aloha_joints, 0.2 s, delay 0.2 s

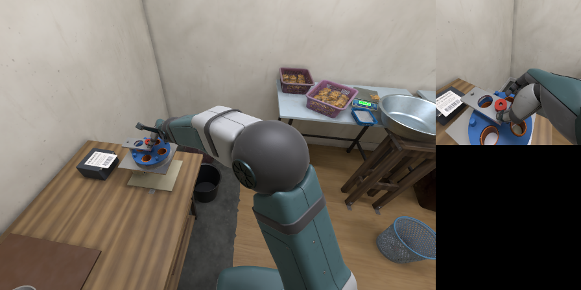R joints -48 30 95 4 53, 495 537 212, -9 62 -78, 99 14 0, 26, tips 11 17 125, 15 71 125, 6 44 74. Torso joints 536. Base. Camera 18 186 729, 68 12 -72, 18 -98 0
[-0.838, 0.519, 1.656, 0.070, 0.928, 0.27, 0.011, 0.017, 0.125, 0.015, 0.071, 0.125, 0.006, 0.044, 0.074, 0.536, 0.000, 0.000, 0.000]

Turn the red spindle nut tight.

[-0.878, 0.531, 1.630, 0.089, 0.906, 0.19, 0.017, 0.025, 0.124, 0.015, 0.072, 0.125, 0.006, 0.043, 0.074, 0.536, 0.000, 0.000, 0.000]
